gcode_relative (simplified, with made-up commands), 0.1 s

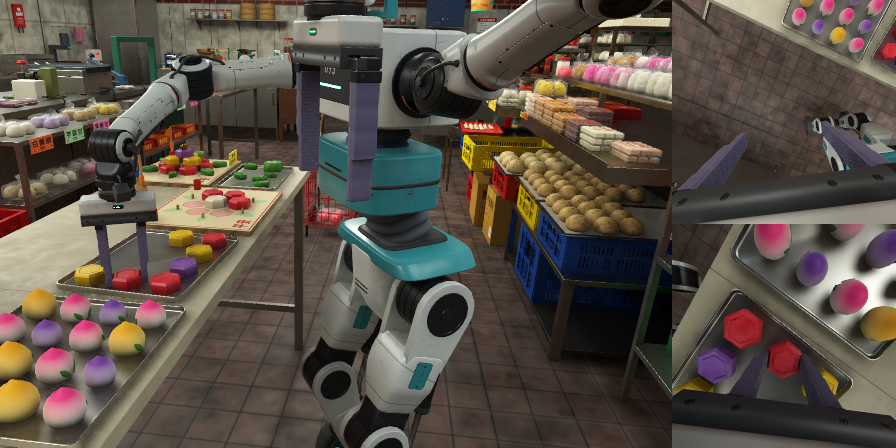R 545 -66 20, 1 0 -100, 100 -8 1, 52. L 325 407 323, 0 0 -100, 0 -100 0, 128. Base. Camera 562 933 467, -40 -85 -34, -91 41 2

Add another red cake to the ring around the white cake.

T1 G91 G1 X0.0 Y0.2 Z1.4 A0.0 B0.0 C0.0 S50.8
